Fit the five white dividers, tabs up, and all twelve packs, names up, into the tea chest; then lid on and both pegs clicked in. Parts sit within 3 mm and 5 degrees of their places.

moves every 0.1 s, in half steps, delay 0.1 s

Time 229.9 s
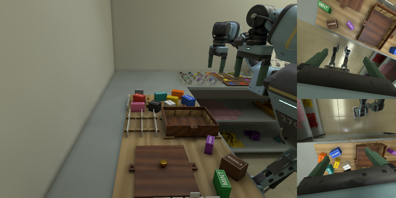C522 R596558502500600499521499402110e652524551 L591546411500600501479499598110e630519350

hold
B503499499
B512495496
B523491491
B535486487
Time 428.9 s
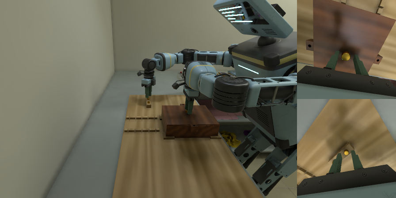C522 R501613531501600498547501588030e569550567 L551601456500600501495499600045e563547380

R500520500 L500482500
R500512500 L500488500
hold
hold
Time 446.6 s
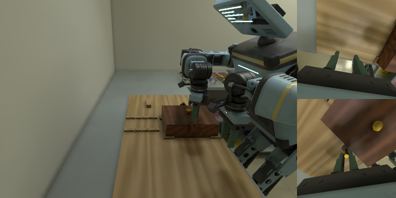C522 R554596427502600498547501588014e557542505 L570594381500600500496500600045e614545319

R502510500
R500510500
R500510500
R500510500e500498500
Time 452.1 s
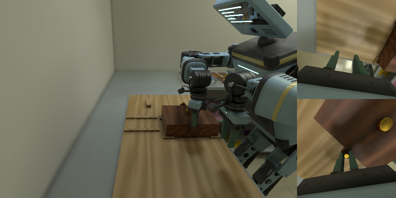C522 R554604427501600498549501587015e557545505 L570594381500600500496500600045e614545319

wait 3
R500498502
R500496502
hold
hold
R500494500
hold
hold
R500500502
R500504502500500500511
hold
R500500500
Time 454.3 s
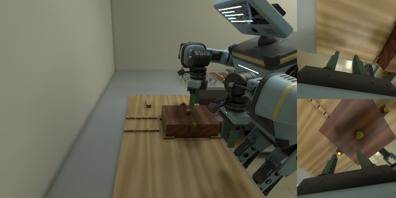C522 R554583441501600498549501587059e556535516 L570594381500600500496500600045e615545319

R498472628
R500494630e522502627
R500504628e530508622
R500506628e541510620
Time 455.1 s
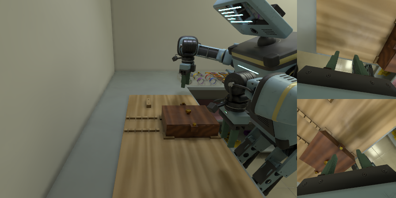C522 R553579496501600498550501586059e570536568 L570594381500600500496500600045e614545319

R499504574
R500504544
R499504518
R500504504
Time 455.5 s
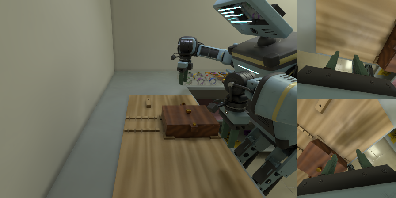C522 R553580510501600498550501586059e580539581 L570594381500600500496500600045e614545319

hold
R500502500
hold
hold
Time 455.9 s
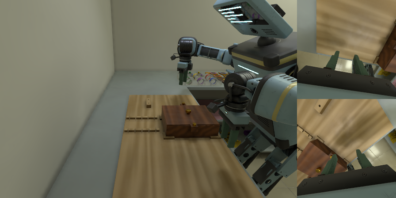C522 R553581510501600499550501587059e580539581 L570594381500600500496500600045e614545319

hold
hold
hold
hold
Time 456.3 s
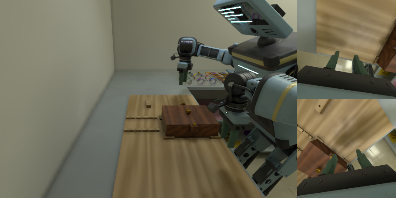C522 R553581510501600499550501586059e580539581 L570594381500600500496500600045e614545319

done
